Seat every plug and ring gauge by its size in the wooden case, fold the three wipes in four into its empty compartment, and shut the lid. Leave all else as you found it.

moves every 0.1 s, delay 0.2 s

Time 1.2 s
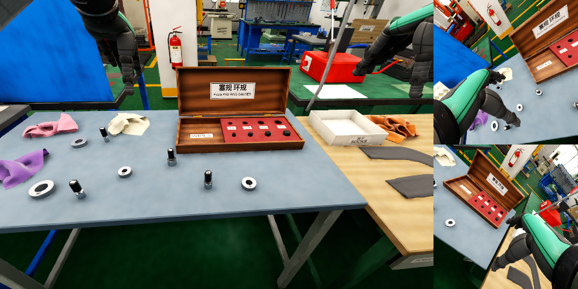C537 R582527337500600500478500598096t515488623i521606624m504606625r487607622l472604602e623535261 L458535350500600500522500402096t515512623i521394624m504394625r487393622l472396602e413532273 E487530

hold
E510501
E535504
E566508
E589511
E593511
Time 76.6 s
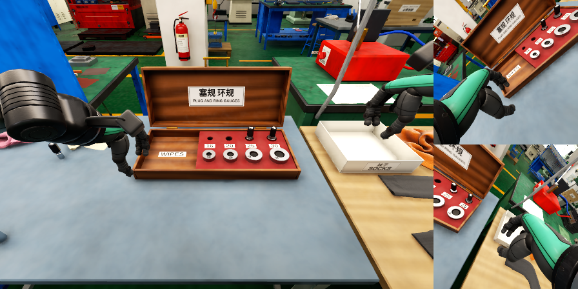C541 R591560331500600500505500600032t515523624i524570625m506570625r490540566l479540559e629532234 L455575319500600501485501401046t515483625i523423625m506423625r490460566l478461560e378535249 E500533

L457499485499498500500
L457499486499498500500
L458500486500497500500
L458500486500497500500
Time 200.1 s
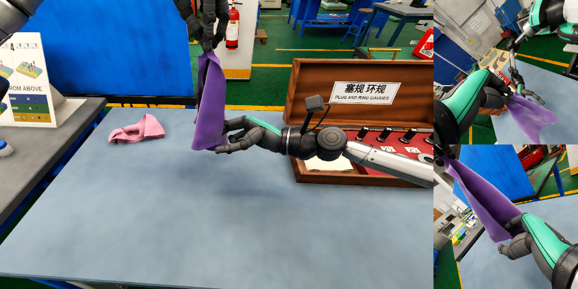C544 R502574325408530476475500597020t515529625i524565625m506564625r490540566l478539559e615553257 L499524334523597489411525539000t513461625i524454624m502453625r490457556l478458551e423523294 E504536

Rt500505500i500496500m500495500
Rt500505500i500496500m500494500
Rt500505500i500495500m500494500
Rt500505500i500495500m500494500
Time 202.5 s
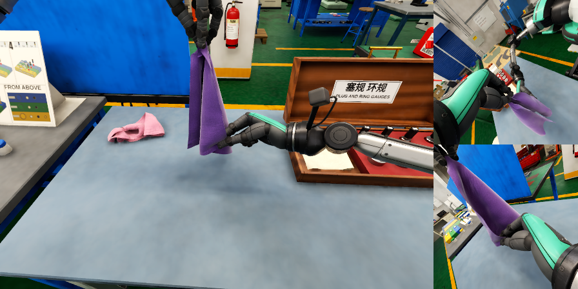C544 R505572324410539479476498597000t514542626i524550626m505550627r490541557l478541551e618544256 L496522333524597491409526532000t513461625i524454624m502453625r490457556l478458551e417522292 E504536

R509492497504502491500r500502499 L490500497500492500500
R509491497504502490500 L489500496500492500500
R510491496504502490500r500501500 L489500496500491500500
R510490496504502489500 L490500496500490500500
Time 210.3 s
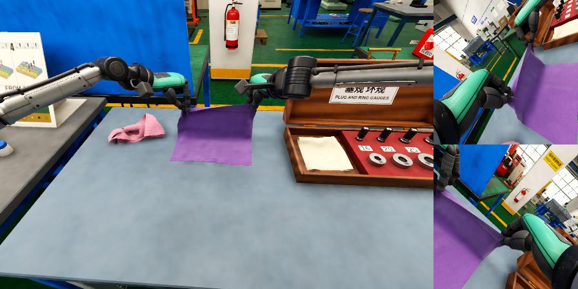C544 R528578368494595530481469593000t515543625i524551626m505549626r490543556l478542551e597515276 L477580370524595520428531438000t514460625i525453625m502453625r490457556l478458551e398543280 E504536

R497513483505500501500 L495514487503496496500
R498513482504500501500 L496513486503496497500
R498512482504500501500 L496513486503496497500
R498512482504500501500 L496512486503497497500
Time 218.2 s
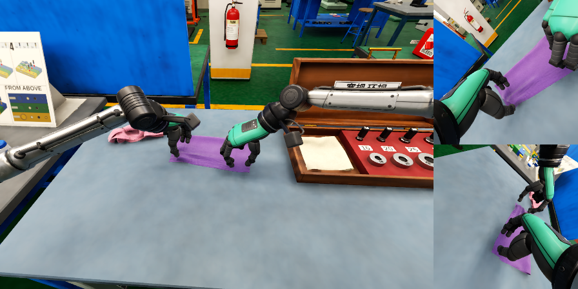C544 R517601333500600500401500510029t515525624i524568625m506569625r490540566l479540559e597526278 L475597346500600500472500404045t515483624i524423625m507423625r490460566l479461560e397558274 E504536

R500503500 L500503500
R500505500 L500505500
R501506499 L500507500
R501507499 L500509499
R500508500 L500510499
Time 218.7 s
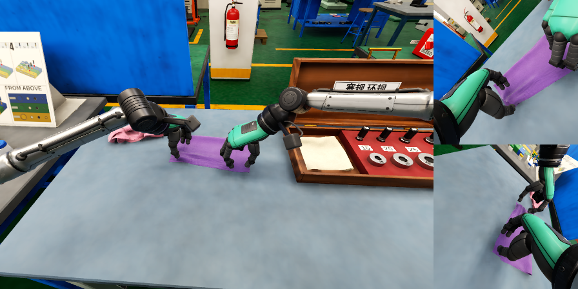C544 R517602333500600500401500511029t515525624i524568625m506569625r490540566l479540559e597527278 L475598346500600500472500404045t515483624i524423625m507423625r490460566l479461560e397558274 E504536

R500508500 L500510500
R500507499500500499500 L500510500
R500505499 L500507500
R500503500 L500504500
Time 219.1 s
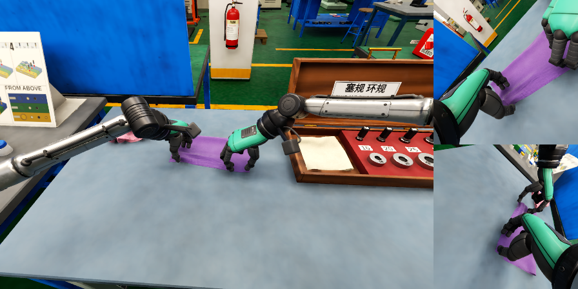C544 R517606333500600500401500511029t515525624i524568625m506569625r490540566l479540559e597529279 L475603346500600500472500404045t515483624i524423625m507423625r490460566l479461560e397560273 E504536

R500503499t500501500
R500503499m500500501
hold
hold
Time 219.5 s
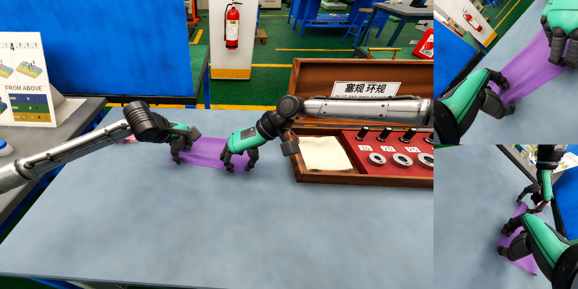C544 R517606333501600500401501511029t515525624i524568625m506568625r490540566l479540559e597529279 L475605346500600500472500404045t515483624i524423625m507423625r490460566l479461560e398561273 E504536

Rt500505500i500496500m500495500 Lt500495500i500504500m500505500
hold
Rt500505500i500496500m500495500 Lt500495500i500504500m500505500
Rt500505500i500496500m500496500 Lt500496500i500504500m500505500
Ri500496500m500496500 Lt500497500i500504500m500505500
Rt500505500i500496500m500496500 Lt500497500i500504500m500505500
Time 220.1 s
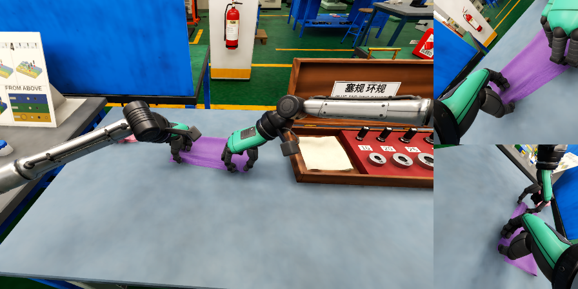C544 R517606333501600500401501511020t515529624i524564625m506563625r490540566l479540559e597529279 L475604346500600500472500404036t515478624i524427625m507428625r490460566l479461560e398561273 E504536

Rt500505500i500496500m500496500 Lt500496500i500504500m500505500
Rt500505500i500496500m500496500 Li500504500m500505500
Rt501505500i500495500m500496500 Lt499496500i500504500m500505500
Rt501505500i500495500m500495500 Lt499496500i500504500m500505500
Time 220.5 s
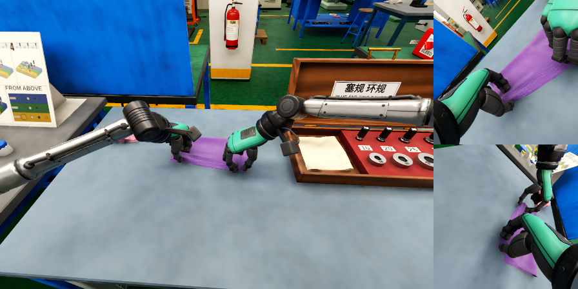C544 R517606333501600500401501511011t514533625i524559625m506558625r490540566l479540559e597529279 L475604346500600500472500404027t516475624i524432625m507434625r490460566l479461560e398561273 E504536

Rt501505500i500495500m500495500 Lt500496500i500504500m500505500
Rt500506500i500495500m500495500 Lt500496500i500504500m500505500
Rt500502500i500494500m500495500 Lt500496500i500504500m500505500
Rt500501499i500494499m500494500 Lt500496500i500504500m500505500
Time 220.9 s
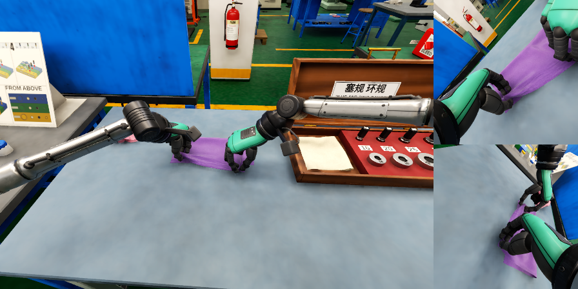C544 R517606334501600500401501511001t515537625i524554626m506553626r490540566l479540559e597529279 L475604346500600500472500404016t515470624i524437625m507441625r490460566l479461560e398561273 E504536

Rt501509497i499497498m500496498 Lt500495500i500504500m500505500
Rt501518495i498495498m499494496r500500497l500500498 Lt500495500i500504500m500506500
Rt502524492i497494497m499492495 Lt500495500i499504500m500506500
Rt502523492i498493497r500500497l500500497 Lt500495500i499505500m500505499
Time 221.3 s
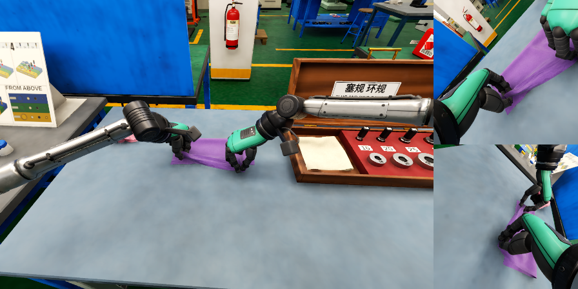C544 R517606334500600500401500511000t515536625i524548625m507550626r490540566l479540559e597529279 L475604346500600500472500404006t515465624i524442625m507447626r490460566l479461560e398561273 E504536

Rr500500497 Lt500493499i500505500
Rr500500497l501501498 Li500506500
Rr500500497l501501498 Lt500496499i500506499
Rr500500497l500501498 Lt500493498i499503499m499505498
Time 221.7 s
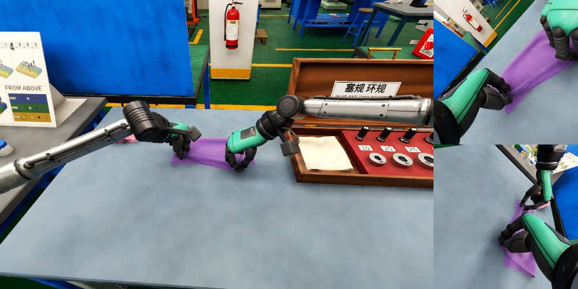C544 R517606334500600500401500511000t516541625i524547624m507551626r490540562l479540556e597529279 L475604346500600500472500404001t515463626i524446626m507449627r490460566l479461560e398561273 E504536

Rl500500498 Lt501485495i498505497m498508496r500500498l500500498
Rr500501497l500500498 Lt501478493i497508497m498511495r500500497l500500497
Rl500501498 Lt502477491i497510496m498512493r500500497l501500497
Li497510496r500500497l501499497
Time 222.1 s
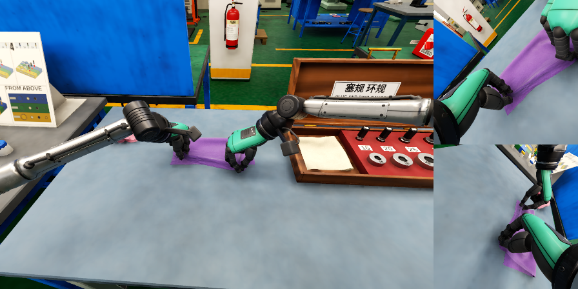C544 R517606334500600501401500511000t516541625i524547624m507551626r490540559l479541553e597529279 L475604346500600500472500404000t515463626i524448626m507449627r490460565l479461559e398561273 E504536

Rr499501499 Lr500500497
Lt503477492m502511494r500500497l500500498
Rr500501499 Lr500500497l500500498
R501503500r500502499 Ll500500498
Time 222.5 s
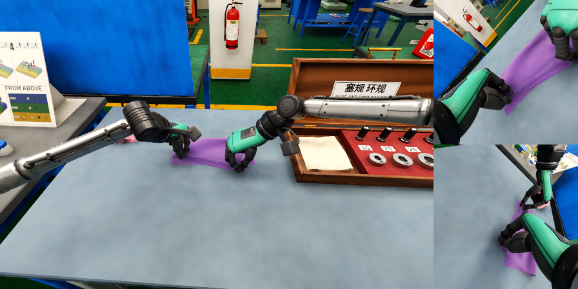C544 R517606334500600501401500511000t516541625i524547624m507552626r490541557l478542551e597529279 L475604346500600500472500404000t514463625i524448626m502451626r490460561l479460555e398561273 E504536

R501501500 L500498501r500499497l500499498
R500498502 L500495502l500499498
R501493504500500500500 L500491504
R501489505i497494498e498494501 L500489505r499499499l500499499
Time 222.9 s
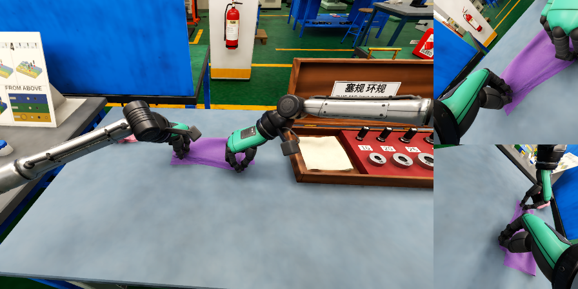C544 R517606334500600500401500511000t516541625i524547624m508552626r490543556l478542551e597529279 L475604346500600500472500404000t514462625i524448626m504450627r491460558l479460553e398561273 E504536

R501487507e497492501 L500487505
R501486509 L501487507499500501500r499498499
R501485512500501499500m498489495 L501486511
R501485515499502498500 L501487513498500500500
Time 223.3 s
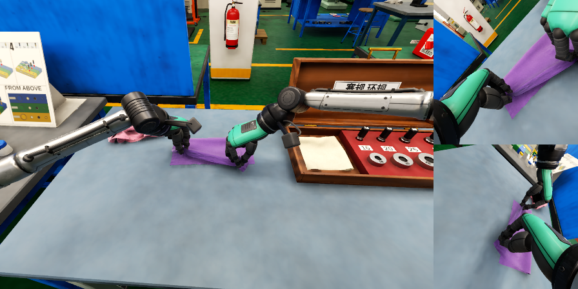C544 R517602336500600500401500511000t516542625i523548625m508552626r490543556l478542551e596527279 L475600348500600500472500404000t514462625i524447626m504450627r490458556l478459551e398559275 E504536

R501484518499502498500 L501486515498500500500
R501483518500502498500 L501486515498500501500
R502483518500502498500 L501486515498500501500
R502483518500502498500 L501486514498500501500
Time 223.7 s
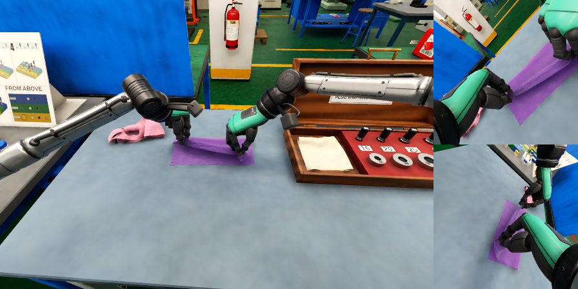C544 R518596342502600499401502513000t516541625i523547625m508552626r490543556l478542551e593525281 L476594353499600497472497404000t514462625i524448626m504450627r490457556l478458551e402558279 E504536

R501484518500502498500 L501487514498500500500
R501487515500502498500e487494506 L500489512
R501491510e490493504 L500493507
R501495505500501499500e495497502 L500496504
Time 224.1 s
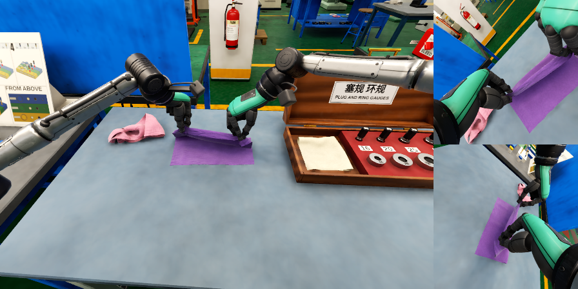C544 R519589350505600499401505516000t516541625i523547625m508552626r490543556l478542551e588524284 L476588359498600494473494404000t514462625i524447626m504450627r490457556l478458551e407555284 E504536

Ri498493497 L500497501500500501500
R501500500 L500499500
hold
hold
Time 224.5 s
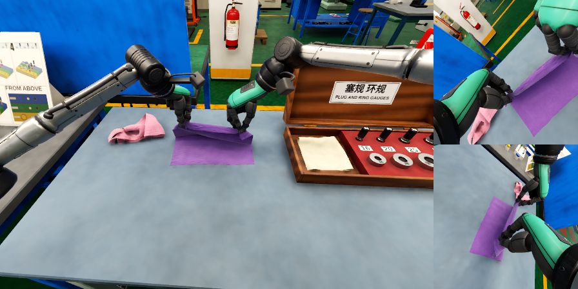C544 R519586353507600499402507517000t516541625i523548625m508551626r490543556l478542551e585522284 L477586362498600493473493404000t514462625i524447626m504450627r490457556l478458551e409554285 E504536

hold
R500502499500500499500 L500501498499500500500
R500504498 L500503497
R500508496500500498500 L500506496497500500500
R500511494499500496500 L499508495496500501500
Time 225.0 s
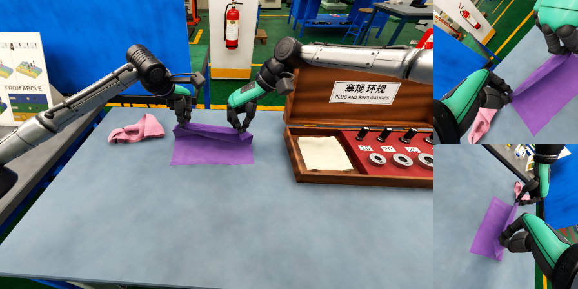C544 R519586353507600499402507517000t516541625i524548625m508551626r490543556l478542551e585522285 L477586361497600493473492404000t514462625i524447626m504450627r490457556l478458551e409554285 E504536

R500513493499500496500 L500510494495500501500
R499514493500500496500 L500511493495500501500
R500515493500500496500 L500510493495500501500
R500515492499500496500 L500510493495500502500
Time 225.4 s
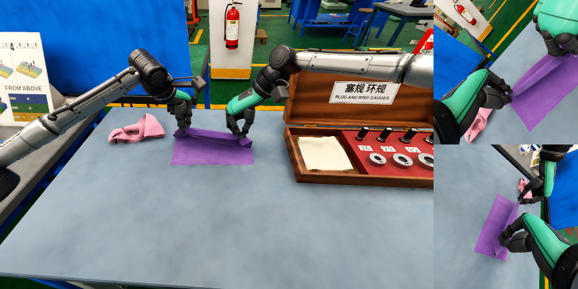C544 R519591351511599498402512517000t516542625i524548625m508552626r490543556l478542551e585523285 L477590359497599487473487405000t514462625i524447626m504450627r490457556l478458551e409555285 E504536

R500514492499501496500e496498502 L499510493495500502500
R500513494500501496500 L499510494496500501500
R500509495500500497500 L499507495497500500500
R501506496 L500504497497500500500
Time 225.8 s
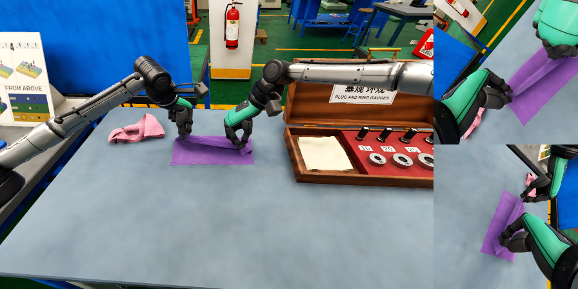C544 R519597348517598497403518517000t516542625i524548625m508552626r490543556l478542551e584523285 L476595356494598480473479406000t515462625i524447626m504450627r490457556l478458551e410556285 E504536

R501503499500500499500 L500502499
R501501500
hold
hold
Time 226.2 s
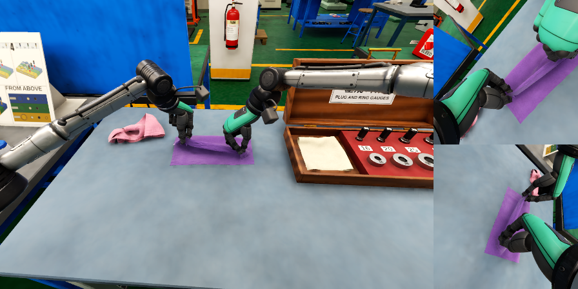C544 R519600346520598497404520517000t516542625i524548625m508552626r490543556l478542551e583523285 L477597354494597476473475407000t515462625i524447626m504450627r490457556l478458551e411557285 E504536

R501496502 L499497501
R501493504 L499495502501500500500
R502488508 L500492504502500500500
R502483511500500501500 L500490506503500500500
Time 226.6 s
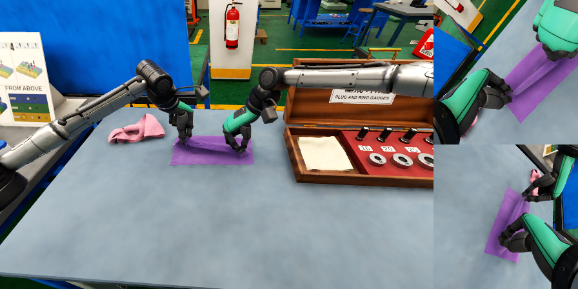C544 R519600347520598497404521517000t516542625i524548625m508552626r490543556l478542551e583523285 L477597355494597476473476407000t515462625i524447626m504450627r490457556l478458551e411557285 E504536

R501479513 L499487508503500500500e500492503
R501478514500500501500 L499485509503500500500
R502478514500500501500 L500484509503500499500
R502479514500500502500e491495502 L500486509503500499500
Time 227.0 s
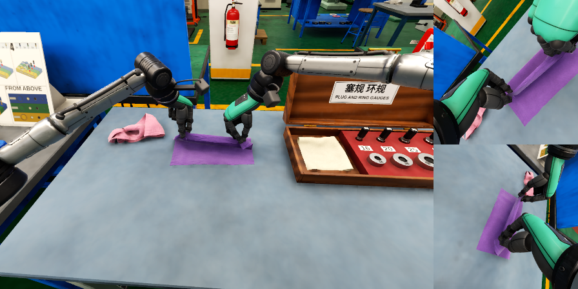C544 R519592352519598497403519517000t516542625i524548625m508552626r490543556l478542551e581522286 L477592357494598480473479406000t515462625i524447626m504450627r490457556l478458551e411555286 E504536

R501480515500501501500 L500488510503500500500
R501483516501502501500 L500490510502500500500
R501486517501502501500 L500492510
R502488518500502501500 L501493511502500500500
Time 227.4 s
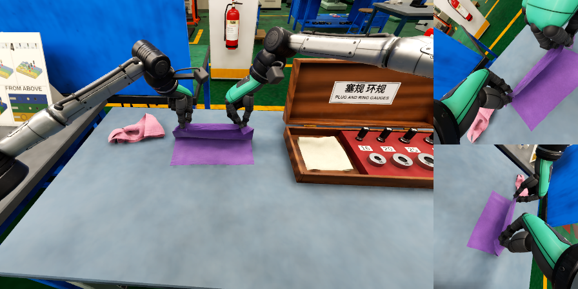C544 R520584358517598497403518518000t516542625i524548625m508552626r490543556l478542551e577520287 L477587362495599484473483405000t515462625i524447626m504450627r490457556l478458551e412553288 E504536

R502489518500502501500 L500493511
R502489518501502501500 L500494511501500499500
R502489517501502501500 L500494510501500499500
R501491515500503501500 L500495509
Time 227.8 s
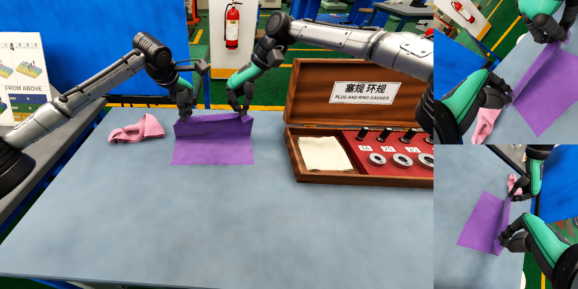C544 R520578366515599496403515521000t516542625i524548625m508552626r490543556l478542551e570522289 L477584367495599485473485405000t515462625i524447626m504450627r490457556l478458551e415551290 E504536

R501493512 L500496506501500500500
R501495508 L499498503
hold
L499499500
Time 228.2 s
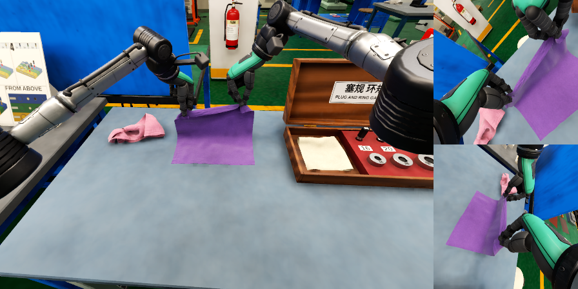C544 R521575372513599496404514524000t516542625i524548625m508552626r490543556l478542551e558525291 L478582370496599486473486405000t515462625i524447626m504450627r490457556l478458551e418550291 E504536

hold
L499500500
hold
R501501499 L499501499
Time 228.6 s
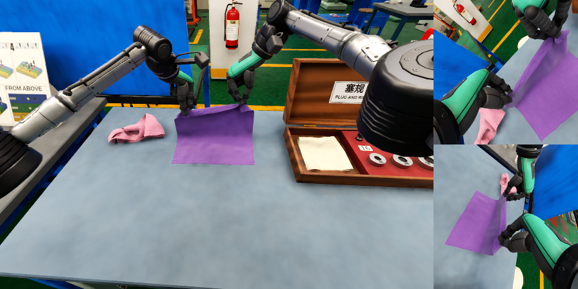C544 R521575372514599496404514524000t516542625i524548625m508552626r490543556l478542551e555526291 L478582370496599487473486405000t515462625i524447626m504450627r490457556l478458551e418550291 E504536

R501504497 L499503498
R501508494501499499500 L499505496
R501512491 L499507495499500501500
R501515489501499499500 L499509494498500501500
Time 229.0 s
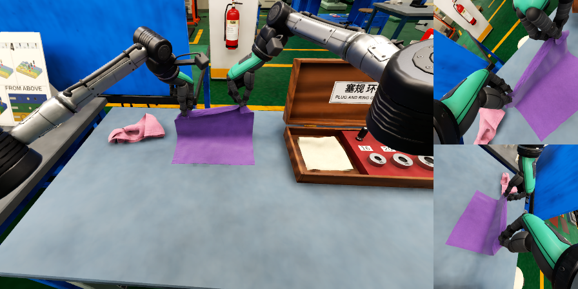C544 R521576371514599496404514523000t516542625i524548625m508552626r490543556l478542551e558525291 L478583370496599487473486405000t515462625i524447626m504450627r490457556l478458551e418550291 E504536

R501516488500498499500e520497497 L499510493498500501500
R500516487500498499500 L499510492498500501500
R500515486500499498500 L499509492498500500500
R500514486500499498500 L499509491498500500500
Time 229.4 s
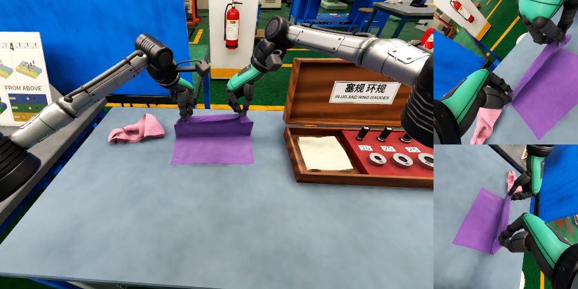C544 R521582367516599497403516521000t516542625i524548625m508552626r490543556l478542551e567524290 L477586367495599484473484405000t515462625i524447626m504450627r490457556l478458551e417551290 E504536

R499515485500499499500 L499509491498500501500
R499515485500499499500 L498509491498500501500
R500514486499499498500 L499509492498500500500
R500513487 L499509492498500500500
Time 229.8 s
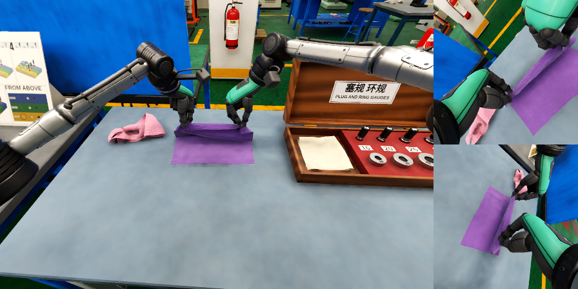C544 R520589361518598498403518519000t516542625i524547625m508552626r490543556l478542551e574524289 L477590364494598482473481406000t515462625i524447626m504450627r490457556l478458551e415553289 E504536

R499513487500499499500 L499508492
R500512487e508496497 L499507492499500501500
R500511488500500499500e506495497 L499507493498500501500
R500510488e506500499 L499507494
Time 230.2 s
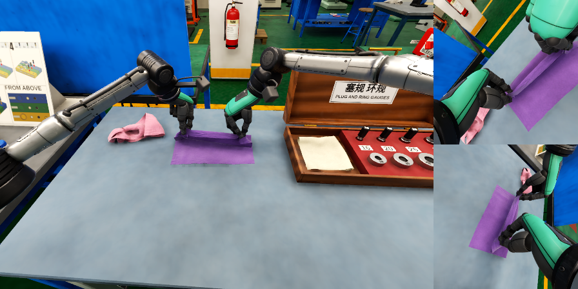C544 R520595356519598497404520518000t516542625i524547625m508552626r490543556l478542551e577524287 L477594360494598480473479406000t515462625i524447626m504450627r490457556l478458551e414555288 E504536

R500510489e507501498 L499506494498500500500
R500508492 L499504496
R500505494 L499502498
hold
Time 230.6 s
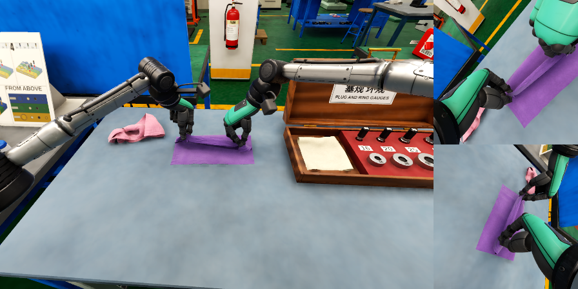C544 R519599352520598498404520518000t516542625i524547625m508552626r490543556l478542551e580524287 L477597358493597477474476407000t515462625i524447626m504450627r490457556l478458551e413556287 E504536

R501501498
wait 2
R501498498 L499497498
R501495498 L499495498
R500492497500501501500 L499493498
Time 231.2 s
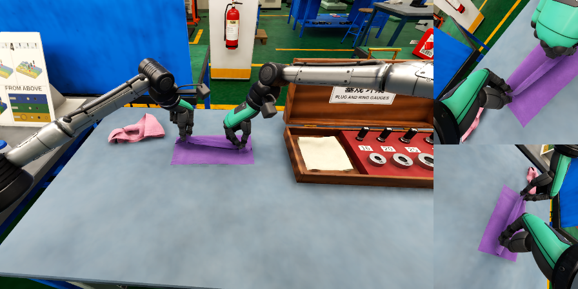C544 R519600351520598497404520518000t516542625i524547625m508552626r490543556l478542551e581524286 L477597358493597477474476407000t515462625i524447626m504450627r490457556l478458551e413556287 E504536

R500491496 L499492497500500499500
R500489496500501501500 L499490496500500498500
R500487496500501501500 L498489496500499498500
R500486496501502502500 L498488496500499498500e493494498
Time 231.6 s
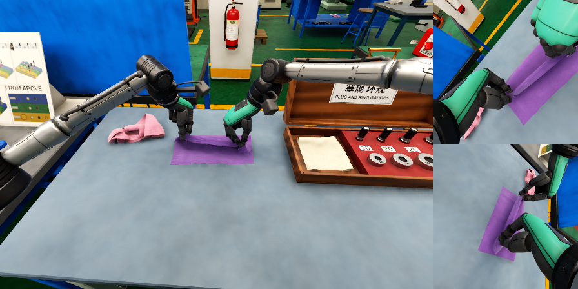C544 R519597350519598497404519519000t516542625i524547625m508552626r490543556l478542551e582522286 L476595357494597477474476407000t515462625i524447626m504450627r490457556l478458551e412556286 E504536

R500485496501502502500 L498488495500500497500
R499483496500501502500 L498487495500500496500
R499482495500501502500 L497487495500499495500
R499481495501502502500e508488493 L498487494499499495500
